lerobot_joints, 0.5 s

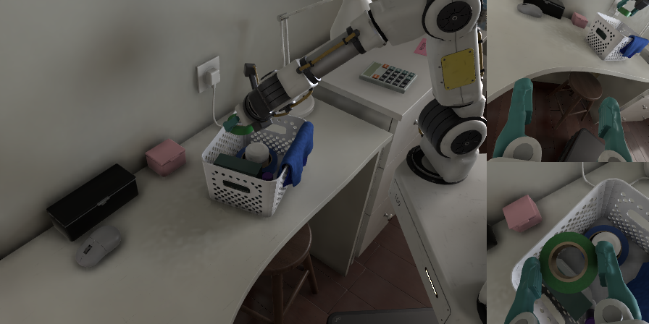R joints -7 13 -12 117 126 -37 95, 481 -308 951, 34 -55 -77, -85 -52 0, 58. L joints 53 40 11 113 -117 -78 -141, 418 264 890, 41 -87 -27, -87 -47 17, 72. Torso joints 570. Camera 514 505 1572, -3 -73 -68, -100 5 0
{"right_j1.pos": -6.7, "right_j2.pos": 13.0, "right_j3.pos": -11.5, "right_j4.pos": 117.5, "right_j5.pos": 126.3, "right_j6.pos": -36.8, "right_j7.pos": 95.1, "right_grip.pos": 81, "left_j1.pos": 52.5, "left_j2.pos": 40.4, "left_j3.pos": 11.4, "left_j4.pos": 112.6, "left_j5.pos": -117.3, "left_j6.pos": -78.3, "left_j7.pos": -140.9, "left_grip.pos": 100, "t1.pos": 569.8}

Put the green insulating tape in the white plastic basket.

{"right_j1.pos": -4.5, "right_j2.pos": 12.6, "right_j3.pos": -14.6, "right_j4.pos": 120.6, "right_j5.pos": 125.0, "right_j6.pos": -37.1, "right_j7.pos": 100.4, "right_grip.pos": 67, "left_j1.pos": 52.5, "left_j2.pos": 40.4, "left_j3.pos": 11.4, "left_j4.pos": 112.6, "left_j5.pos": -117.3, "left_j6.pos": -78.3, "left_j7.pos": -140.9, "left_grip.pos": 100, "t1.pos": 569.9}
